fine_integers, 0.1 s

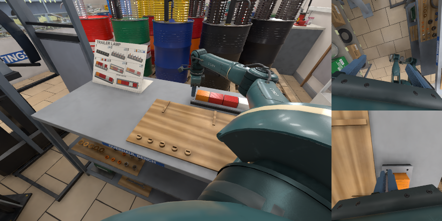R 478 -585 66, 0 -1 -100, 65 -76 0, 8. L 401 361 356, 0 -1 -100, 0 -100 1, 110. Base. Head -40 40. Camera 94 -55 476, 58 -49 -65, -64 -77 0
47810,-58470,6599,29411,10944,-100,782,40065,36066,35619,31278,-51,-5,11000,0,0,0,-6995,7025

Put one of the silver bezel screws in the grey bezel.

47540,-58635,5999,29415,10941,-102,0,40039,36053,35646,31278,-50,-3,11000,3,-5,-1,-6985,7022
